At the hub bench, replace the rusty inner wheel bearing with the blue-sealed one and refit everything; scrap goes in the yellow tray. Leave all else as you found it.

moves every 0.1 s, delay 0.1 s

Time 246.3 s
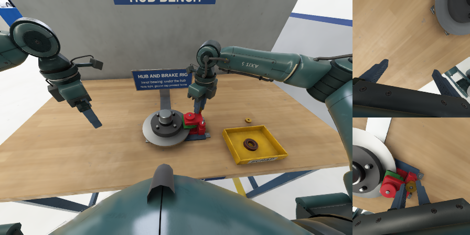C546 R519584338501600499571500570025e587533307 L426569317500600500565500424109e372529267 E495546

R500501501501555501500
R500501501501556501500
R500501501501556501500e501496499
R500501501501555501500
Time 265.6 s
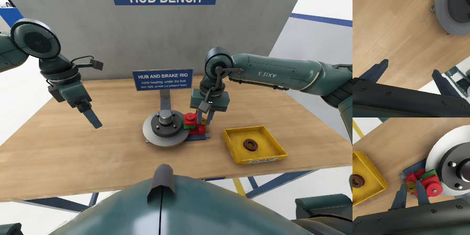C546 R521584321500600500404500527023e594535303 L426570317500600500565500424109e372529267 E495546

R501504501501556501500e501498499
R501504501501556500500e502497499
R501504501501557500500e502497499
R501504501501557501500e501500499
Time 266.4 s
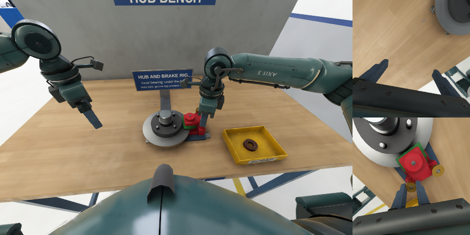C546 R521584321500600499536501593023e594533303 L426570317500600500565500424109e372529267 E495546

R501503500501557500500
R501503500501556500500
R501503500501556500500
R501503500501556500500e501496499
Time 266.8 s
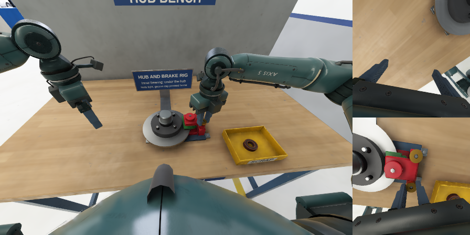C546 R521584321500600499594500535023e594532303 L426570317500600500565500424109e372529267 E495546

R501503500501556500500
R501503500501556500500
R501503500501557500500
R501503500501557500500e501496499
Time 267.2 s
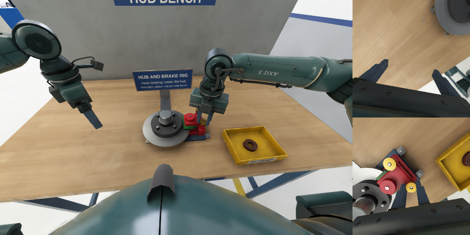C546 R521584321500600499589500454023e594531303 L426570317500600500565500424109e372529267 E495546

R500503500501556500500
R500503500501556500500
R500503500501552500500
R500503500501533500500
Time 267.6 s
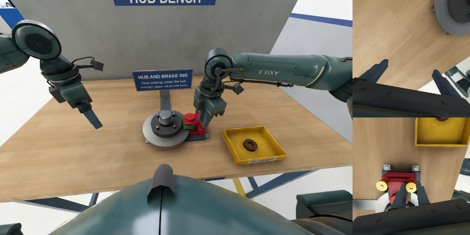C546 R521585321500600500526500403023e594530303 L426570317500600500565500424109e372529267 E495546

hold
R500503501501503500500
hold
R500500500500500500500
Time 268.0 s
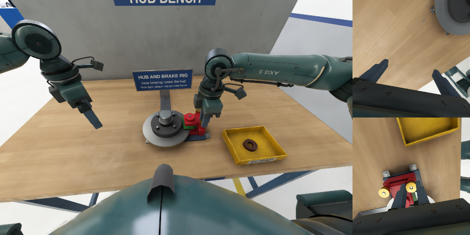C546 R521585321500600500507500400023e594530303 L426570317500600500565500424109e372529267 E495546

hold
hold
hold
R500501501501478500518
R500503501501454500500
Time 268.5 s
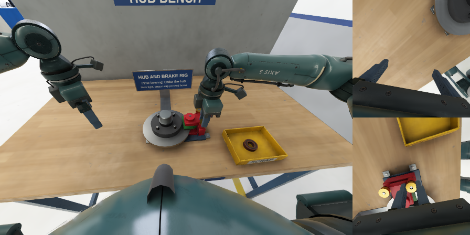C546 R521584321500600499507499400023e594530303 L426570317500600500565500424109e372529267 E495546

R500502500500446499500
R500501499500445499500
R500500500500445500500
R500500500500445500500e499499500
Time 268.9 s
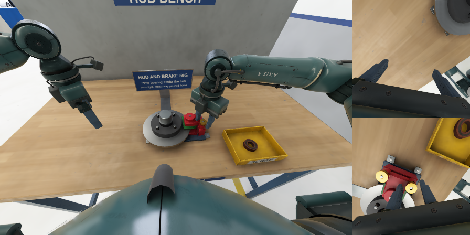C546 R521585321501600500566500425041e594532303 L426570317500600500565500424109e372529267 E495546

R500500500500445499500
R500500500500445499500
R500500500500445500500
R500500500500445500500
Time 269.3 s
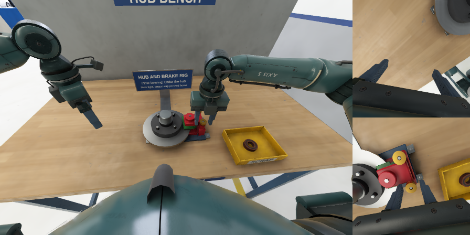C546 R521585321501600500600499510041e594532303 L426570317500600500565500424109e372529267 E495546

R500500500500445500500
R500499500500445499500
R500500500500445499500e501500500
R500500500500445500500
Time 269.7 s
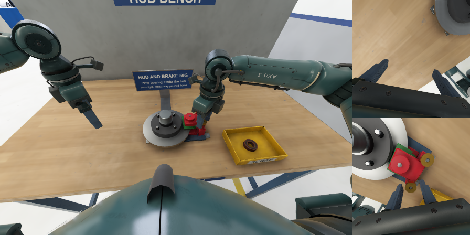C546 R521585321500600500568500574041e594534303 L426570317500600500565500424109e372529267 E495546

R500500500500445500500
R500500500500445499500
R500500500500445499500
R500500500500445500500
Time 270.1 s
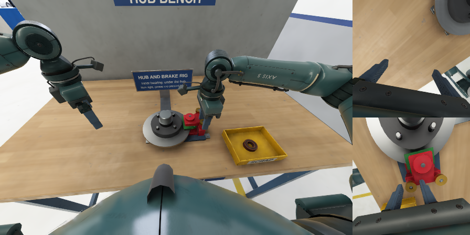C546 R521585321500600500480500598041e594535303 L426570317500600500565500424109e372529267 E495546

R500500500500445500500e499500500
R500500500500445499500
R500500500500445499500
R500500500499449500473
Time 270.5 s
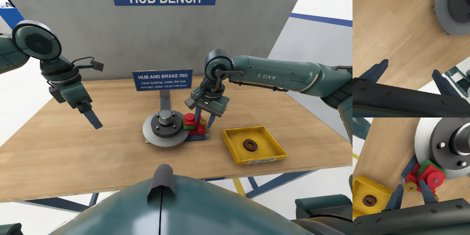C546 R521585321500600501414500551041e594535303 L426570317500600500565500424109e372529267 E495546

R500500500500468500500
R500500500500493500500
R500500500500522500500
R501500500500544500500e499495500
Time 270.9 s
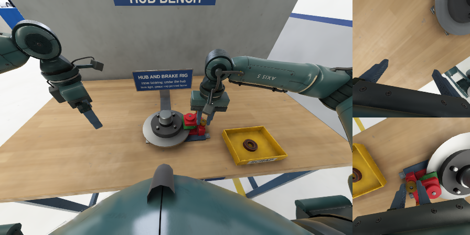C546 R521585321500600500400500506025e594536303 L426570317500600500565500424109e372529267 E495546

R501500500500553500500
R501500500500556500500
R500500500500556500500
R500500500500555501500
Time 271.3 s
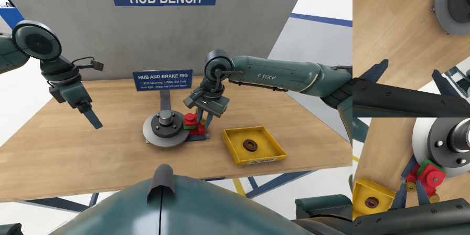C546 R521585321500600500431500572024e594535303 L426570317500600500565500424109e372529267 E495546

R500500500500555501500e501496499
R500500500500555501500
R500500500500555501500
R500500501500555501500
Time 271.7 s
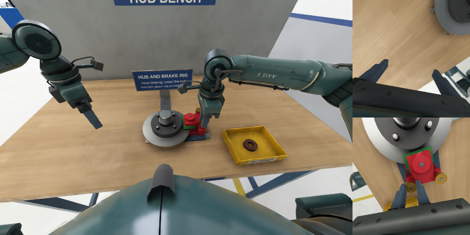C546 R521585321501600500497500600024e594534303 L426570317500600500565500424109e372529267 E495546

R500500501501555501500
R500500501501555501500e501496499
R500500501501555501500
R500500501501555501500
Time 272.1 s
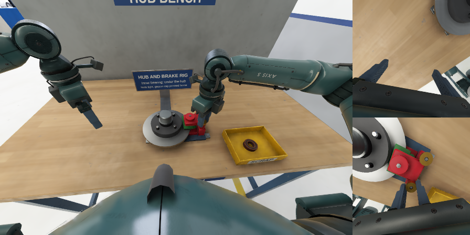C546 R521585321501600500579500562024e594533303 L426570317500600500565500424109e372529267 E495546

R501500501501555501500
R501500501501555501500e500495499
R501500501501556501500
R501500501501556501500
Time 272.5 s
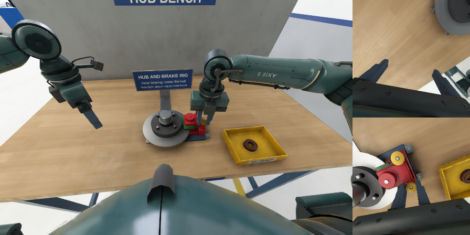C546 R521585321501600499599499483024e594532303 L426570317500600500565500424109e372529267 E495546

R501500501501555501500
R501500501501555501500
R501500501501555501500e502495498
R501500501501551501500
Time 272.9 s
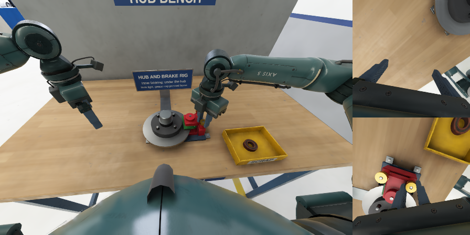C546 R521585321501600499553499415024e594532303 L426570317500600500565500424109e372529267 E495546

R501500501502532500500
hold
R501500501501502500500
hold
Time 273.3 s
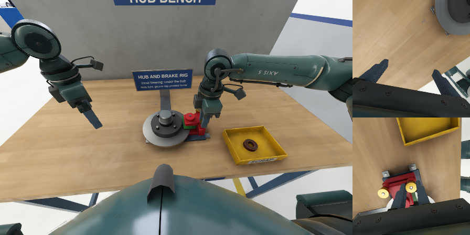C546 R521585321500600499507499400024e594530303 L426570317500600500565500424109e372529267 E495546

hold
R501500501501476500517
R501500501501453500500
R501500501502445500500
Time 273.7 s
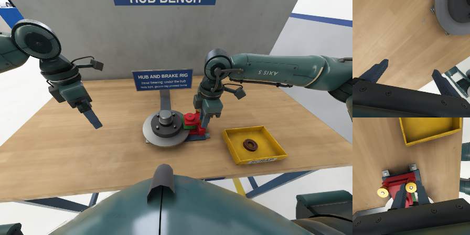C546 R521585321500600499520499402024e594531303 L426570317500600500565500424109e372529267 E495546

R500500500501444500500
R500500499500445499500e501500500
R500500499500445499500
R499500500500445500500
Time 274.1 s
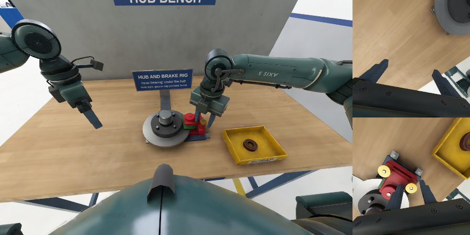C546 R521585321500600500586500449041e594532303 L426570317500600500565500424109e372529267 E495546

R500500500500445500500
R500500500500445500500
R500500500500445500500
R500500500500445500500e499498500
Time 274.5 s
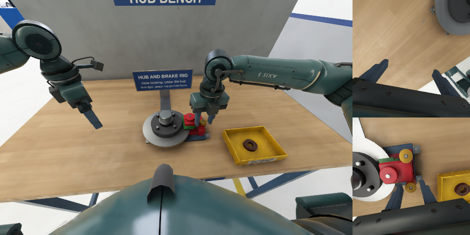C546 R521585321500600500596500530041e594533303 L426570317500600500565500424109e372529267 E495546

R500500500500445499500
R500500500500445499500
R500500500500445500500
R500500500500445500500
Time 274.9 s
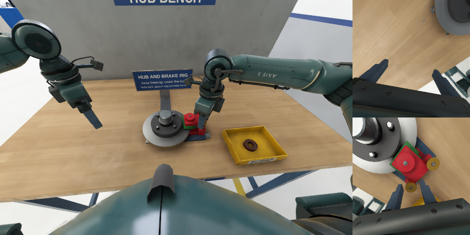C546 R521585321501600500542500591041e594533303 L426570317500600500565500424109e372529267 E495546

R500500500500445500500
R500500500500445500500
R500500500500445500500
R500500500500445499500e501500500
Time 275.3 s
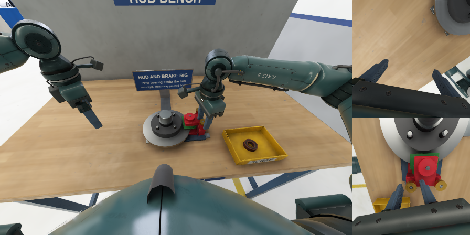C546 R521585321500600500461500592041e594535303 L426570317500600500565500424109e372529267 E495546

R500500500500449499473
R500500500500468500500
R500500500500492500500
R500500500500522500500
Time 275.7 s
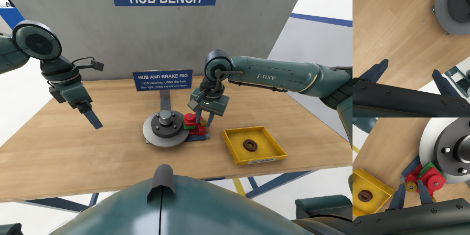C546 R521585321500600500411500546027e594536303 L426570317500600500565500424109e372529267 E495546

R500500500500545500500
R500500500500553500500e500496500
R500500500500555501500
R500500500500555501500
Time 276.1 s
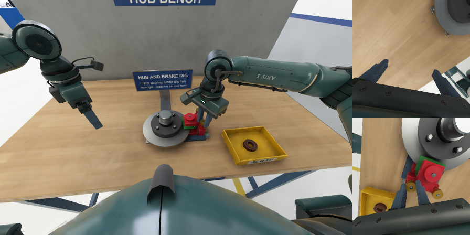C546 R521585321500600500447500585024e594535303 L426570317500600500565500424109e372529267 E495546

R500500500500555501500
R500500500500555501500e501496499
R500500501500555501500
R500500501501555501500
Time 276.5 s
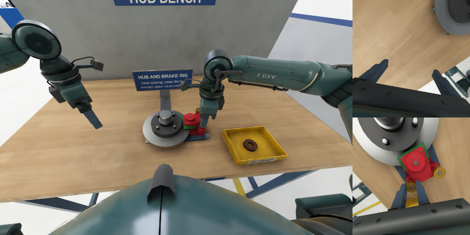C546 R521585321501600500528500596024e594534303 L426570317500600500565500424109e372529267 E495546

R500500501501556501500
R500500501501556501500
R500500501501555501500e501497499
R500500501501555501500
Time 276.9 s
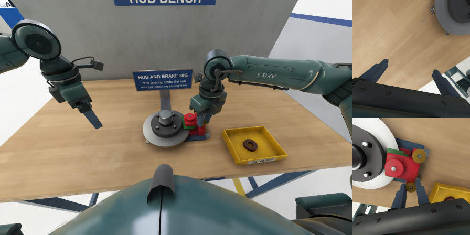C546 R521585321501600499590499543024e594534303 L426570317500600500565500424109e372529267 E495546

R500500501501555501500
R501500501501555501500e503497498
R501500501502555501500
R501500501502555501500
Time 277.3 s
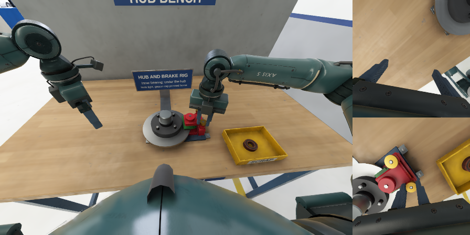C546 R521585321501600499596499473024e594532303 L426570317500600500565500424109e372529267 E495546

R501500501501555501500
R501500501501555500500e501495499
R501500501501552500500
R501500501501532500500
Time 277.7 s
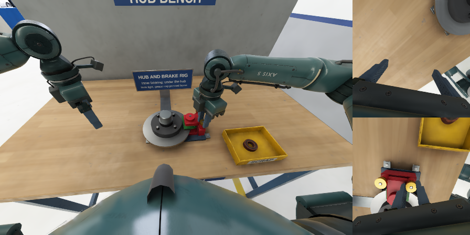C546 R521585321500600499535499406024e594531303 L426570317500600500565500424109e372529267 E495546

R502500501501511500500
hold
hold
R500500500500500500500
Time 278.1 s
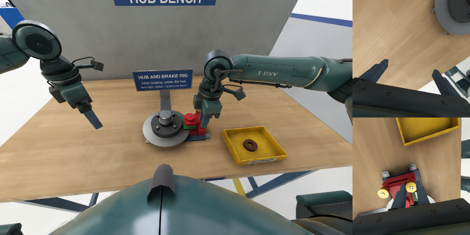C546 R521585321500600499506499400024e594531303 L426570317500600500565500424109e372529267 E495546

hold
hold
hold
R501500501501476500518
R502500501501453500500
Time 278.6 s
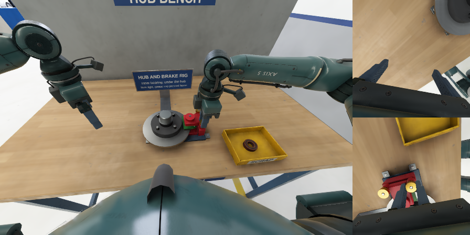C546 R521585321500600499506499400024e594531303 L426570317500600500565500424109e372529267 E495546

R501500500501446500500
R500500500501445500500
R500500500500445499500
R500500500500445499500e500498500
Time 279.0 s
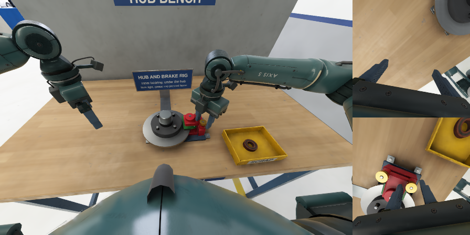C546 R521585321500600500573500432042e594533303 L426570317500600500565500424109e372529267 E495546

R500500500500445500500
R500500499500445500500
R500500500500445500500
R500500500500445499500
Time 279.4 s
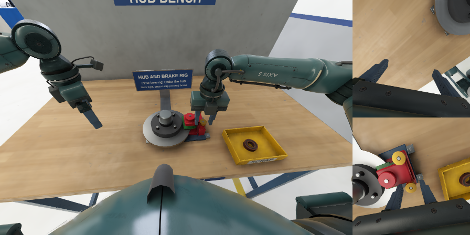C546 R521585321500600500600500509042e594533303 L426570317500600500565500424109e372529267 E495546

R500500500500445499500
R499500500500445500500
R500500500500445500500e500501500
R500500500500445500500
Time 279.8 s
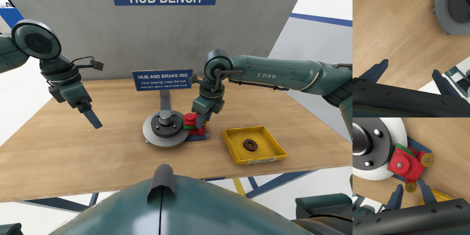C546 R521585321500600500560500580042e594534303 L426570317500600500565500424109e372529267 E495546

R500500500500445500500
R500500500500445500500
R500500500500445499500
R500500500500445499500e500498500
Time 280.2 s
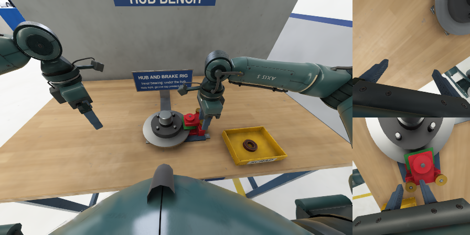C546 R521586321500600500481500598042e594536303 L426571317500600500565500424109e372529267 E495546

R500500500500445500500
R500500500500449500472
R500500500500468499500
R500500500500492499500
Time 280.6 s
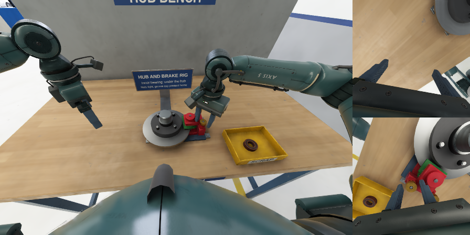C546 R521585321500600500421500561041e594535303 L426570317500600500565500424109e372529267 E495546

R500500500500522500500
R500500500500545501500
R500501500500553501500
R500501500500555501500e501495499
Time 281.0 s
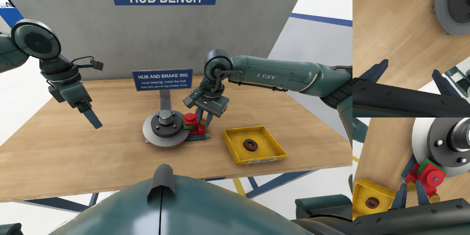C546 R521585321501600500431500573024e594535303 L426570317500600500565500424109e372529267 E495546

R500500500500555501500
R500500500501555501500
R500500500501555501500
R500500501501555501500
